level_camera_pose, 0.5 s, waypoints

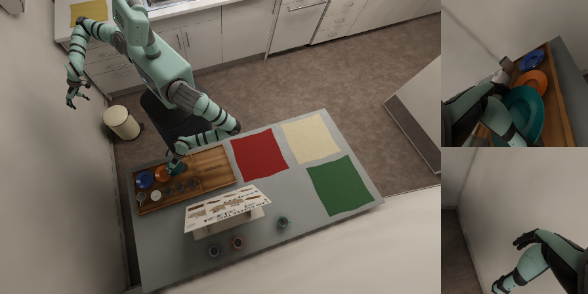R -804 928 676, 0 100 -1, -75 0 -66, 72, tips 13 -3 105, 18 81 105, 3 82 106. L -299 1170 370, -8 100 -2, 54 6 84, 81, tips 15 18 98, 18 -97 99, 4 -93 103. Base. Camera 2066, -2 92 40, 100 2 0
R299732419500600499425500434072t500500500i500500500m500500500 L425792342492600498554506584081t500500500i500500500m500500500 B500500500

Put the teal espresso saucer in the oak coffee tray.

L435796346492600498555506584081t497496501i500517505m500510502
